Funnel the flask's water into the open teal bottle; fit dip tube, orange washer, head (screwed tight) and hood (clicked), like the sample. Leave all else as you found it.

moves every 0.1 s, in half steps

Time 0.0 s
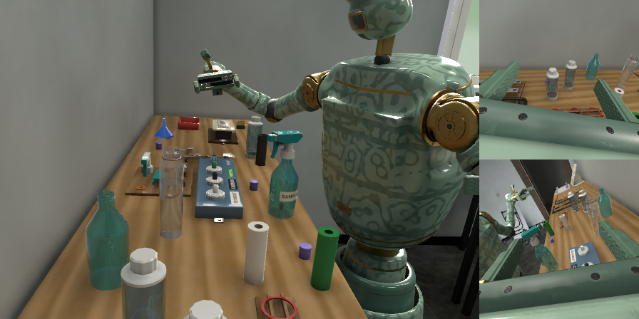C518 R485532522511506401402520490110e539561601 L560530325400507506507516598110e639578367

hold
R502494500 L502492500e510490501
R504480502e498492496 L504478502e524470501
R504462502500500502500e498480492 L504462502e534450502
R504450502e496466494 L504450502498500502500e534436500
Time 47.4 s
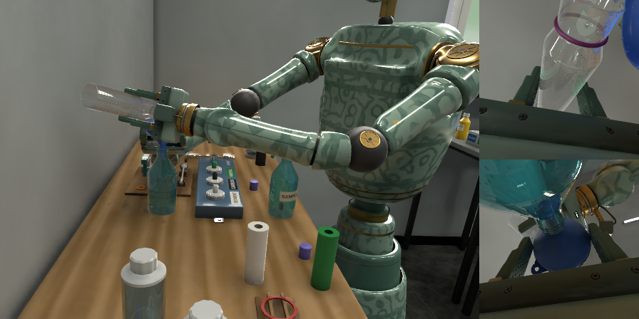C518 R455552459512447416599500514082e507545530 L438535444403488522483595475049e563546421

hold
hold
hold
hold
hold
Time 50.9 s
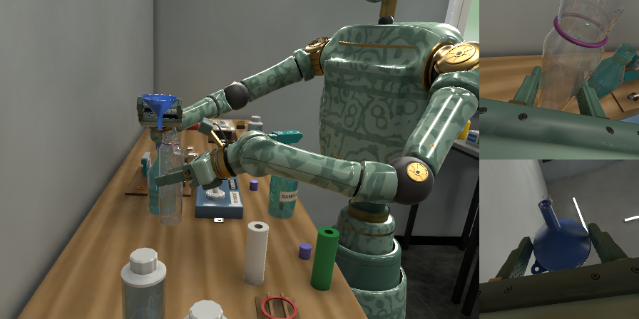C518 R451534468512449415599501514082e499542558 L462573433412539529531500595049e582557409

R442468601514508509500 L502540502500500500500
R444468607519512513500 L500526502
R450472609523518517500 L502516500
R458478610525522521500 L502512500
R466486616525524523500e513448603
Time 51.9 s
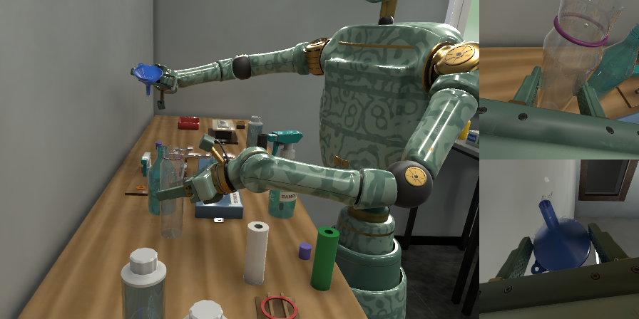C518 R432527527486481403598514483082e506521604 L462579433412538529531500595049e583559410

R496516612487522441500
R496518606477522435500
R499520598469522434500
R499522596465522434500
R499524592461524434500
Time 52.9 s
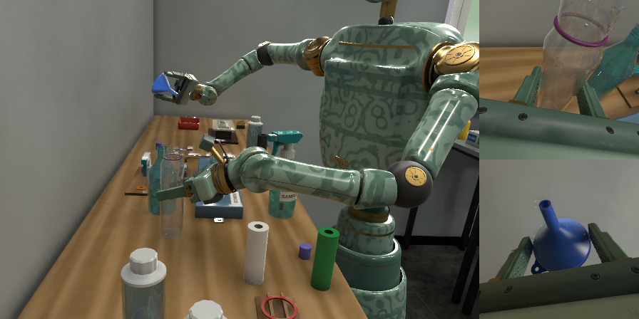C518 R431540578425481437536408485082e529508627 L462579433412538529531500595049e583559410

R498538574447534445500
R498542574445536447500
R498542574443540449500
R498546574443542451500
R498548570442542453500
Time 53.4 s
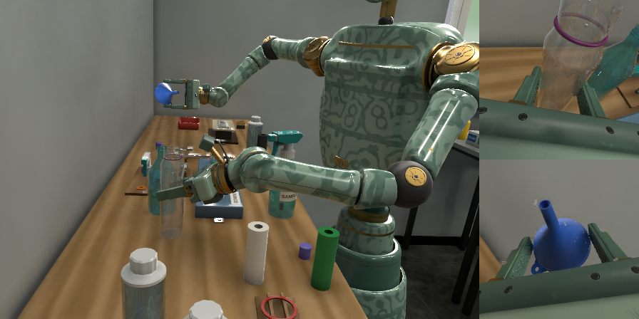C518 R431551597404498472493405531082e534503629 L462579433412538529531500595049e583559410

R498550572442544455500
R498554572440544459500
R498558572440544463500
R496562574436546467500
R494564572435546470500
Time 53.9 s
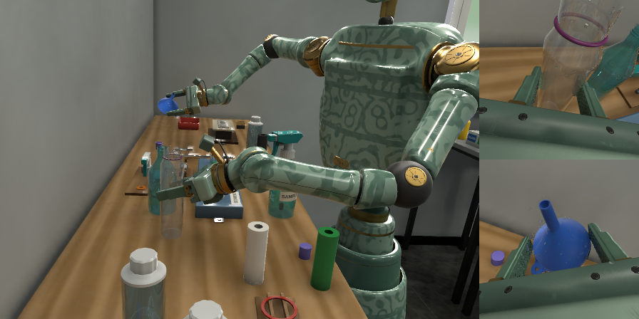C518 R431566616404527503486442580081e535502630 L462579433412538529531500595049e583559410

R490570572437544475500
R486576575439542477500
R480584577445538481500
R476586577455532486500
R470580569468524490500
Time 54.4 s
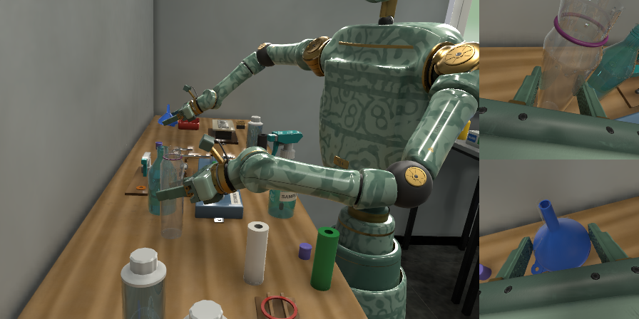C518 R426586635414548514511492599081e528512626 L462579433412538529531500595049e583559410

R469568560480516493500
R476556543492508496500e468562464
R489548525
R495536510502500500500
R500530506
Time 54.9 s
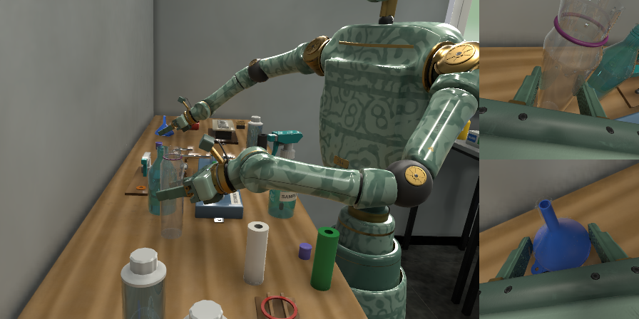C518 R421600644417553516519500598082e522526619 L462579433412538529531500595049e583559410

R498518502
R500516500
hold
hold
R500514498
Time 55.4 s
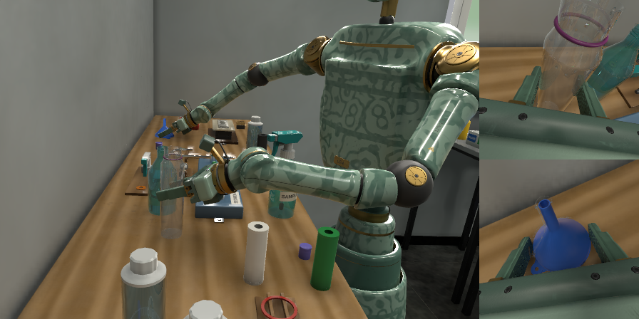C518 R421602645416552516519501598082e521529617 L462579433412538529531500595049e583559411

hold
hold
hold
hold
hold
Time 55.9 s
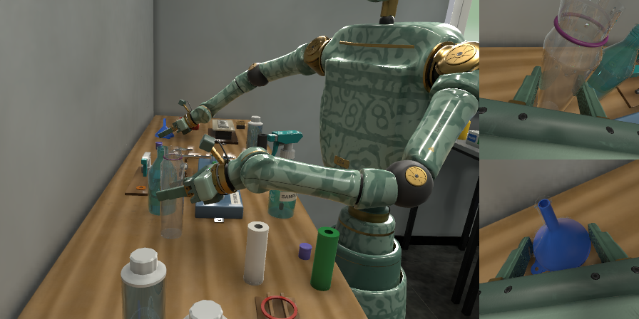C518 R421602645416551516519501598082e521529617 L462579433412538529531500595049e583559411

hold
hold
hold
hold
hold
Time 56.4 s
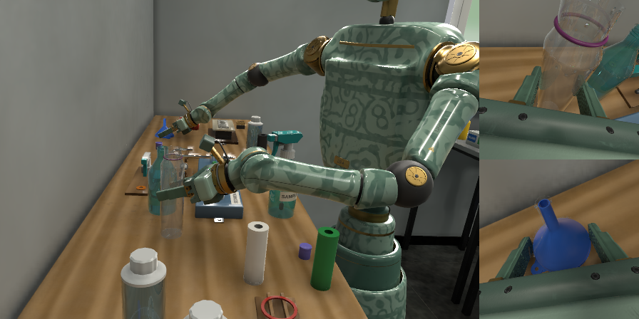C518 R421602645416551516519501598082e521529617 L462579433412538529531500595049e583559411

hold
hold
hold
hold
hold
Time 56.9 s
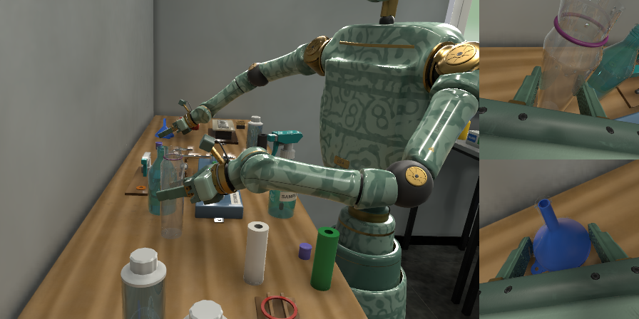C518 R421602645416551516519501598082e521529617 L462579433412538529531500595049e583559411

hold
hold
hold
hold
hold
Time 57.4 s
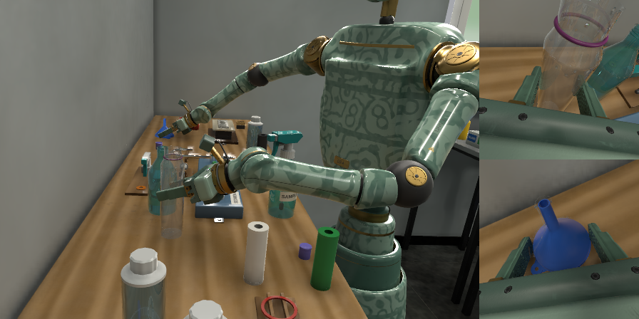C518 R421602645416551516519501598082e521529617 L462579433412538529531500595049e583559411

hold
hold
hold
hold
hold
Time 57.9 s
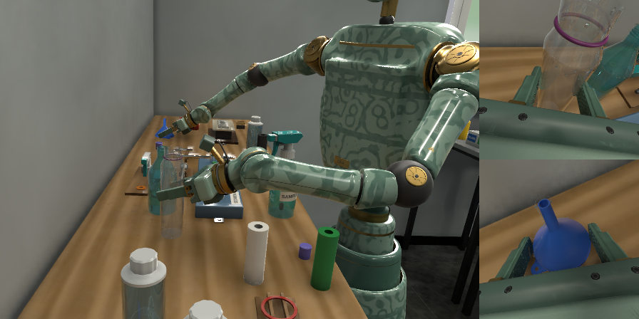C518 R421602645416551516519501598082e521529617 L462579433412538529531500595049e583559411

hold
hold
hold
hold
hold
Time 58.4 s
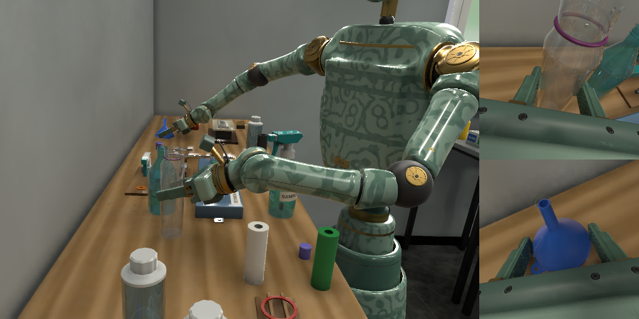C518 R421602645416551516519501598082e521529617 L462579433412538529531500595049e583559411

hold
hold
hold
hold
hold
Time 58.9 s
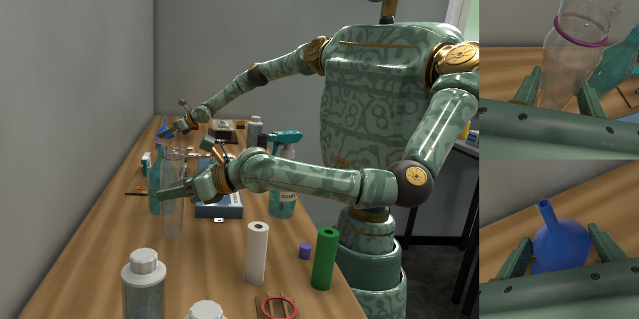C518 R421602645416551516519501598082e521529617 L462579433412538529531500595049e583559411

hold
hold
hold
hold
hold
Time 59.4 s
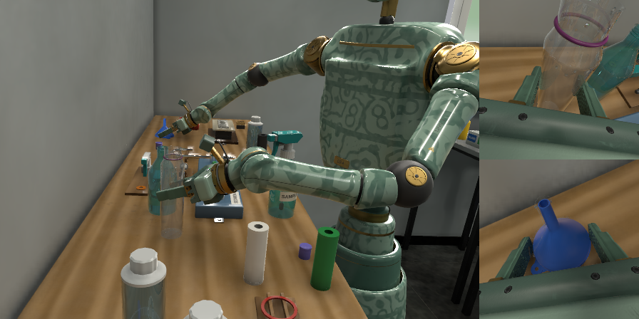C518 R421602645416551516519501598082e521529617 L462579433412538529531500595049e583559411

hold
hold
hold
hold
hold
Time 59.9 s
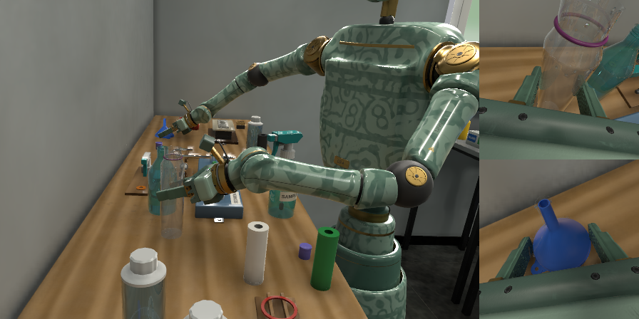C518 R421602645416551516519501598082e521529617 L462579433412538529531500595049e583559411

hold
hold
hold
hold
hold
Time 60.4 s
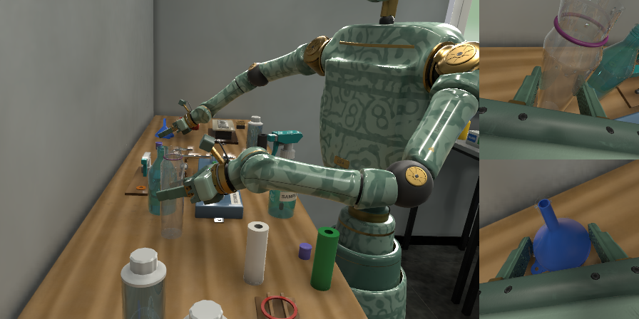C518 R421602645416551516519501598082e521529617 L462579433412538529531500595049e583559411

hold
hold
hold
hold
hold
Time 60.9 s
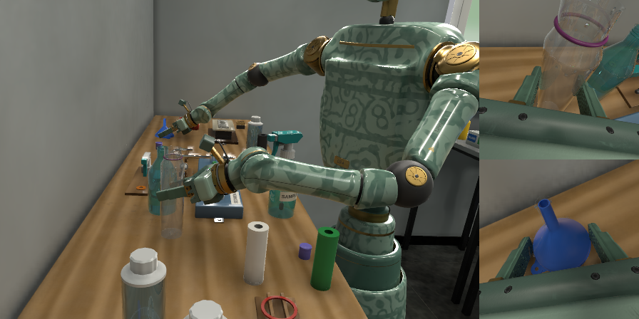C518 R421602645416551516519501598082e521529617 L462579433412538529531500595049e583559411

hold
hold
hold
hold
hold
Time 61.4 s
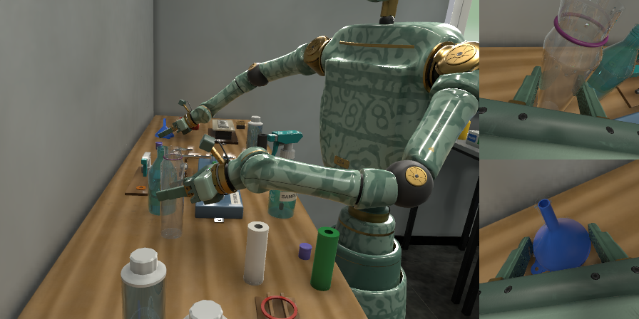C518 R421602645416551516519501598082e521529617 L462579433412538529531500595049e583559411

hold
hold
hold
hold
hold
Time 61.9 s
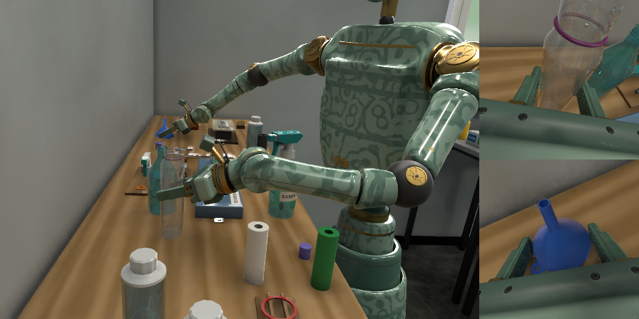C518 R421602645416551516519501598082e521529617 L462579433412538529531500595049e583559411

hold
hold
hold
hold
hold
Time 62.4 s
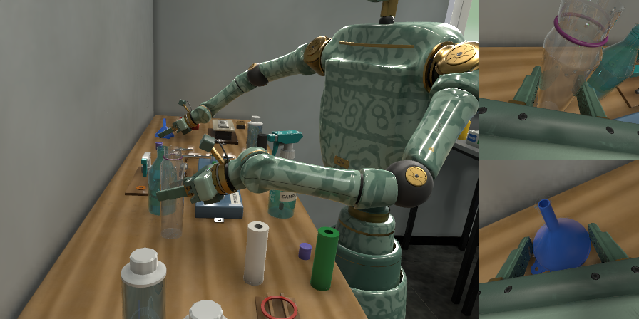C518 R421602645416551516519501598082e521529617 L462579433412538529531500595049e583559411

hold
hold
hold
hold
hold
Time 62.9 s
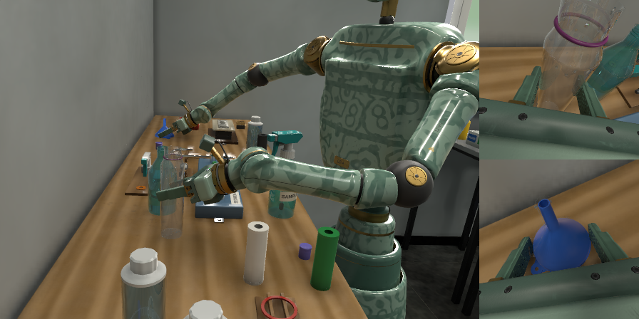C518 R421602645416551516519501598082e521529617 L462579433412538529531500595049e583559411

hold
hold
hold
hold
hold
